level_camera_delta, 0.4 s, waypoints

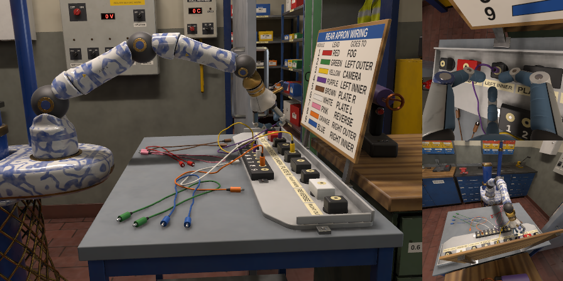R 217 260 1361, 46 82 35, -31 51 -80, 25, tips 0 -22 133, 17 10 133, -17 10 133. Base. Camera 1203, -1 22 97, 100 3 0

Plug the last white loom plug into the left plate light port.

R419467464500500501499t500502500i500500500m500500500 B500500500
